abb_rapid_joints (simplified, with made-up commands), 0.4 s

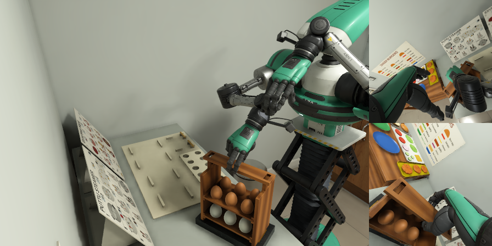R joints 77 13 -70 93 34 -91 45, 536 49 287, 14 -22 -97, 94 33 7, 44, tips 15 17 124, 24 76 126, 6 76 125, -10 43 56, -22 42 51. L joints 97 37 -51 107 69 -113 56, 457 125 512, 0 0 -100, -100 0 0, 96, tips 15 12 123, 21 -106 124, 4 -106 125, -13 -107 122, -28 -104 102. Torso joints 328. Base. Camera 1076 607 829, -47 -76 -44, -84 54 -4
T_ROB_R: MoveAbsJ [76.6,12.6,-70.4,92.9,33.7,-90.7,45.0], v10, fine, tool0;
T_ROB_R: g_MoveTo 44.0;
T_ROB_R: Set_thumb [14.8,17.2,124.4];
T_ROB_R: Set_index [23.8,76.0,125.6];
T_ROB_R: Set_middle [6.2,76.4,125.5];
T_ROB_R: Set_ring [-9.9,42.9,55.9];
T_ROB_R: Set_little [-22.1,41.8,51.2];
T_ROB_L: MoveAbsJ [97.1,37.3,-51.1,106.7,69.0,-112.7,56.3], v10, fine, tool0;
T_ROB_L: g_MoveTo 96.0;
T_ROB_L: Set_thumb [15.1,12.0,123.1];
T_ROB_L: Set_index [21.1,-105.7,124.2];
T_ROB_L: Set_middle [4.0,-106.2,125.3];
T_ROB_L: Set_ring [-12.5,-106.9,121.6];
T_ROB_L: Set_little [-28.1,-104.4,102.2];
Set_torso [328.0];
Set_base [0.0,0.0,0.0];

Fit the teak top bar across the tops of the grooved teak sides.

T_ROB_R: MoveAbsJ [76.0,12.7,-70.8,92.9,33.2,-90.2,45.3], v20, fine, tool0;
T_ROB_R: g_MoveTo 29.1;
T_ROB_R: Set_thumb [18.8,49.2,115.4];
T_ROB_R: Set_index [22.3,59.5,122.4];
T_ROB_R: Set_middle [6.2,60.8,120.9];
T_ROB_R: Set_ring [-10.2,42.2,56.2];
T_ROB_R: Set_little [-21.6,41.4,51.2];
